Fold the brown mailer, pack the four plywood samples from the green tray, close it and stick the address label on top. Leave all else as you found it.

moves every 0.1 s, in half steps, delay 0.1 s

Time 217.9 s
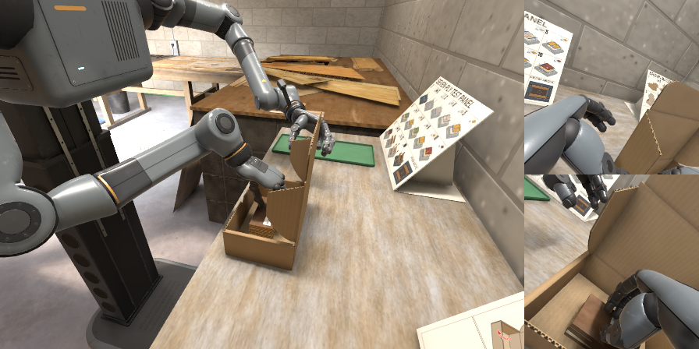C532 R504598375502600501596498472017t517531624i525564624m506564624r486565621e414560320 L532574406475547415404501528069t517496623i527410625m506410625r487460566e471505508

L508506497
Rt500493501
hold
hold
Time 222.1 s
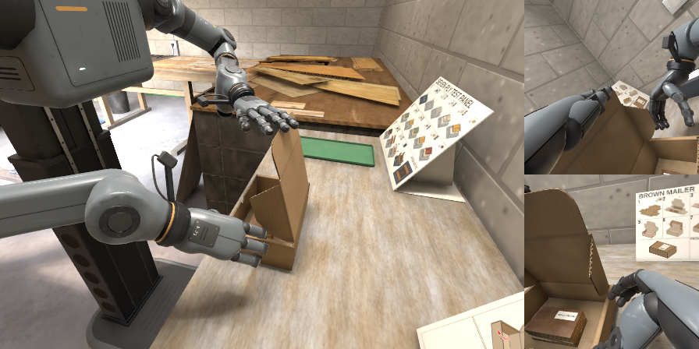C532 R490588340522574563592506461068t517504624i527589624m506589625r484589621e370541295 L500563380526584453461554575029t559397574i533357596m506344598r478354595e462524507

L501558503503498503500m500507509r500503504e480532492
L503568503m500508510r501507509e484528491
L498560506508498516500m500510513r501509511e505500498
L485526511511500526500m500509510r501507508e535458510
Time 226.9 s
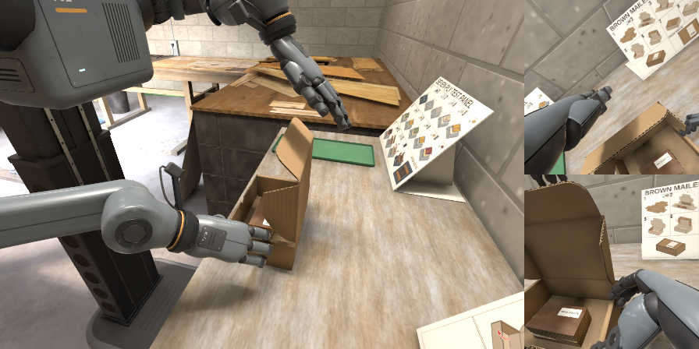C532 R492593344522573565593503464068t520504624i527588625m506589625r484589621e373545297 L514541370481598506406480529028t558397574i533357596m506347602r478356597e500485466

Rt493501500 Lt519555535i497526522m500523517r502514513
Ri500502500 Lt491582545i497529521m500537519r502521517
Rt493502499 Lt446593536i498521514m500533513r503526517
Rt492502499 Lt446566519i498515508m500523507
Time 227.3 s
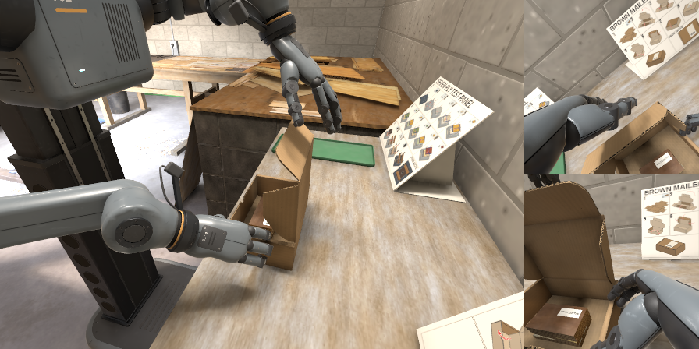C532 R492593344522573565593503464068t519504624i527588625m506589625r484589621e373545297 L514541370481598506406480529053t577443604i531379616m506369618r479368608e500485466

Lt458539502m500511503r502516507
Rt492502499 Lr501510504
Lt491500499i500503501m500504500r501508503
Rt491502500 L510514496500500504500t496492501i499506501m500508500r501510501e501496498
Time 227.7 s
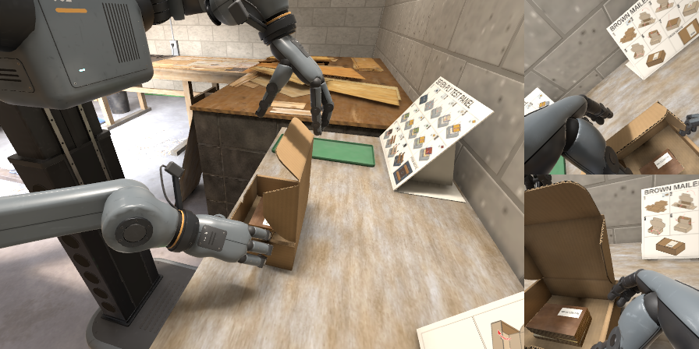C532 R492593344522573565593504464068t518505623i527589625m506589625r484589621e373545297 L514541370481598506406480529096t521510623i529395624m506392625r482390620e500485466

R499524497498498506500 L516530494503502508500i499510501m500512500r501513500e503502493
L516536492503502508500t499494500i499510500m500512500r501511500e504512491
L516540494502500510500t499496500m500505500r500505500
Rt490502499m500500501 L508548497504500512500t499497500i500500499m500504500r500504500
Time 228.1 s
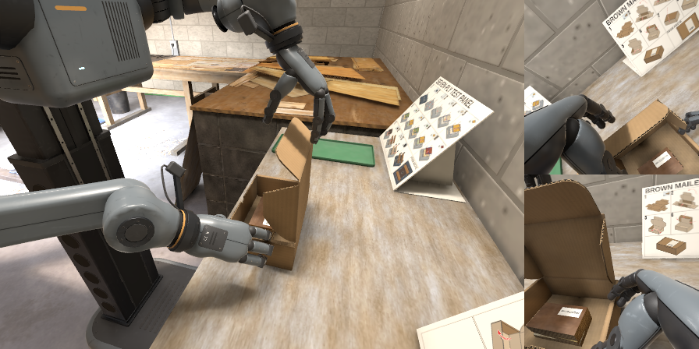C532 R492593344521573565593505464068t518504624i527589625m506589624r484589621e373544297 L516545370477597507407476529083t517503624i528404626m506402625r483402621e500486465

L493556501504500512500t500498500m500501500
L463544511502500510500t500492501i500502500m500504500
Ri500502500 L431528521502500510500t500501500i500499500m500500499
L423526524503500508500t500495500i500503500m500502500r500504500
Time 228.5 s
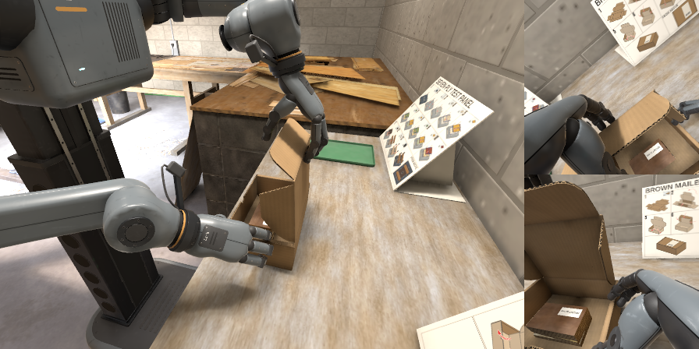C532 R492593344521573565593505464068t518504624i527588625m506588624r484589621e373545297 L513556370469594510410467528075t517498624i528407625m506407625r483408621e501491464

Rt490503499m500501501 L433536520502500505500t500497500
L458554513r500504500e498518506
Rt490502499 L479572504501500498500t500503499i500502500m500501500r500497500e499528497
Rm500500501 L496560498496500488500
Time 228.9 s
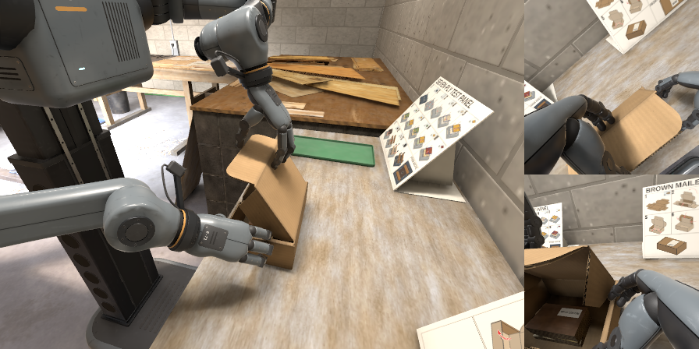C532 R492593344521573565593505465068t517505623i527589625m506589624r484589621e374544297 L498564375466593510411464528069t517494624i528408625m506408624r484411621e500494467

Ri500502499 L498538499494500478500
Rt490502500 L497526501492500473500t500502500r500499500
L498524499490500472500
L498524499490500472500i500499500
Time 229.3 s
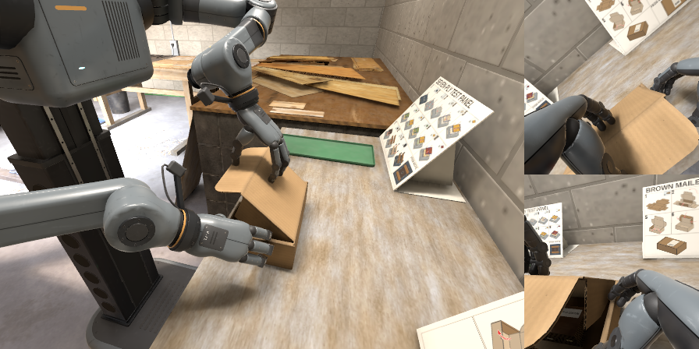C532 R492593344521573565593505464068t517504623i527589625m506589624r484589621e374544297 L497572375478597507407477529074t517498623i528409625m506408624r483408621e499500467

L500522500492500473500
L507528499492500473500
L513534495491500475500
Rm500500502 L515526495494498482500e499514491
